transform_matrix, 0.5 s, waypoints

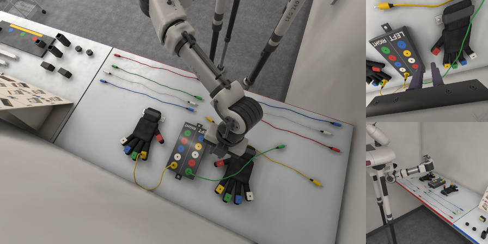R 786 148 975, 29 0 -96, -4 100 -2, 21. Base. Camera 873 119 1534, -21 -21 -95, -50 86 -7
matrix: -0.957 -0.038 0.288 0.786 -0.041 0.999 -0.004 0.148 -0.287 -0.016 -0.958 0.975; gripper: 0.021
base: 0.000 0.000 0.000

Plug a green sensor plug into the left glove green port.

matrix: -0.934 0.321 -0.157 0.716 0.319 0.947 0.037 0.250 0.161 -0.015 -0.987 0.977
